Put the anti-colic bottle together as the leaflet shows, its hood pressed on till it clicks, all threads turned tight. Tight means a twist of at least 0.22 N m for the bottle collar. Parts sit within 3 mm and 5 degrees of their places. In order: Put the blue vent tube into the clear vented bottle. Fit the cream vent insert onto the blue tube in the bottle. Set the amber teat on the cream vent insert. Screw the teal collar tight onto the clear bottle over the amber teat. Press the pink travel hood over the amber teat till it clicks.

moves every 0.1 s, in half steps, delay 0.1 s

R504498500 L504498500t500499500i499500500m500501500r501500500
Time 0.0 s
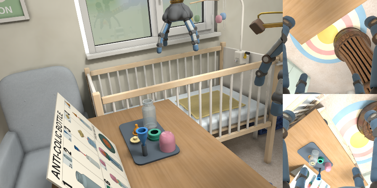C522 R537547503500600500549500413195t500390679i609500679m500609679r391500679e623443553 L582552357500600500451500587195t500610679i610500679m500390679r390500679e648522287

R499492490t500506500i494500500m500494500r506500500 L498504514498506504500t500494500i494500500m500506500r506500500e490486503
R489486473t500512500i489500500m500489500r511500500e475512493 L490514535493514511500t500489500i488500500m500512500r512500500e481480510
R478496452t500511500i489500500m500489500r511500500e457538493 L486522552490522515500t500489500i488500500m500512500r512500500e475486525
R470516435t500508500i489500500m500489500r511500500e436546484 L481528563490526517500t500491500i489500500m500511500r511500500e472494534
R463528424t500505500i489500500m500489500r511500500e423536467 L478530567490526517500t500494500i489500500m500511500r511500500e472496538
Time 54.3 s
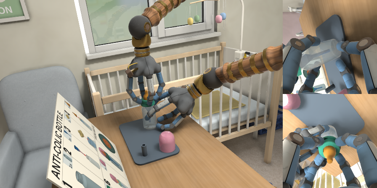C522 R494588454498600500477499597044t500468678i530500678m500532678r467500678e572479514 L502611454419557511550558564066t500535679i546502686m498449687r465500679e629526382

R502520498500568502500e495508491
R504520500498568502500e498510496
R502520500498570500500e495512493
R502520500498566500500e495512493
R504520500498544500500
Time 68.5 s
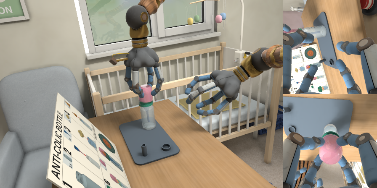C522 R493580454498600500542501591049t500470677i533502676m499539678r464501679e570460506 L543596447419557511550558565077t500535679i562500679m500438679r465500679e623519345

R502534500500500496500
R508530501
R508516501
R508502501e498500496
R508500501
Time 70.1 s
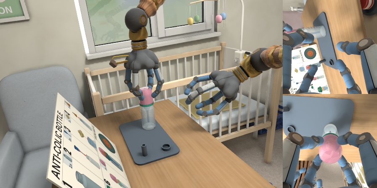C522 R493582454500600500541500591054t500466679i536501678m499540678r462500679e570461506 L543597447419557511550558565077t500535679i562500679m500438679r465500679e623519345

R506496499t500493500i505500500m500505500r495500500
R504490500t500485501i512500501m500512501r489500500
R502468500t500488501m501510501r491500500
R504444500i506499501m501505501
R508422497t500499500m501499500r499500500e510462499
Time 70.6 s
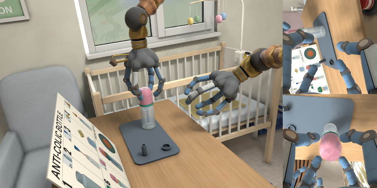C522 R493579454500600500541500591077t500453679i546501678m499550678r454500678e571459507 L543597447419558511550558565077t500535679i562500679m500438679r465500679e623519345

R512410497m500497500e512454497
R520414498e516454502
R526428495e516476514
R526446495e513498521
R522462497e506502513
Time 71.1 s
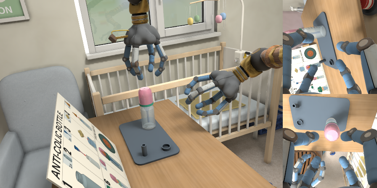C522 R497557453499600500541500591076t500452679i548500679m500548678r452500678e577446509 L543597447419557511550558565077t500535679i562500679m500438679r465500679e623519345

R514478498
hold
hold
R502498498
hold
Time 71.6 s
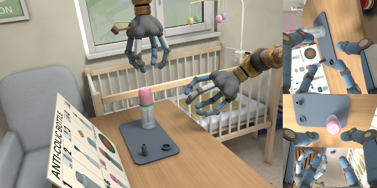C522 R500552453500600500541500591076t500452679i548500679m500548678r452500678e579444512 L543597447419557511550558565077t500535679i562500679m500438679r465500679e623519345

hold
hold
hold
hold
hold
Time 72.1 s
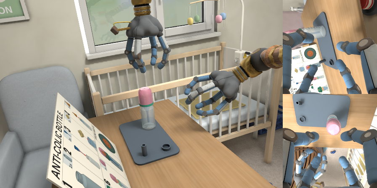C522 R500552453500600500541500591076t500452679i548500679m500548678r452500678e579444512 L543597447419557511550558565077t500535679i562500679m500438679r465500679e623519345

hold
hold
hold
hold
hold
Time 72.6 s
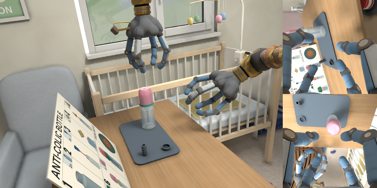C522 R499553453500600500541500591076t500452679i548500679m500548678r452500678e579444512 L543597447419557511550558565077t500535679i562500679m500438679r465500679e623519345

done
